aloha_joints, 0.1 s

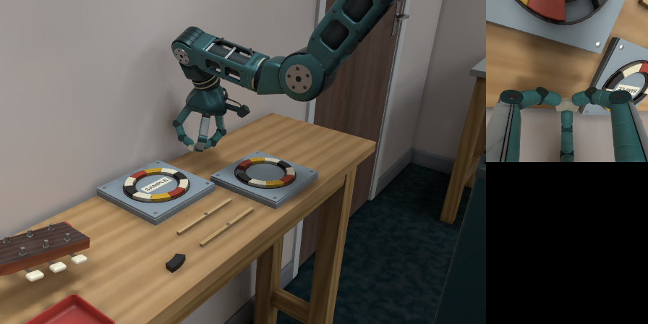R joints -3 25 76 -25 -109 -73, 518 12 44, 9 23 -97, 33 91 25, 20, tips 0 -19 136, 15 9 136, -17 10 137. Torso joints 771. Base. Camera -85 801 508, 46 -77 -45, -85 -53 3
[-0.052, 0.436, 1.323, -0.436, -1.903, -1.282, 0.14, 0.000, -0.019, 0.136, 0.015, 0.009, 0.136, -0.017, 0.010, 0.137, 0.771, 0.000, 0.000, 0.000]

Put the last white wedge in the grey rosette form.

[0.025, 0.353, 1.454, -0.234, -1.965, -0.977, 0.04, 0.000, -0.018, 0.136, 0.011, 0.006, 0.133, -0.011, 0.007, 0.133, 0.771, 0.000, 0.000, 0.000]
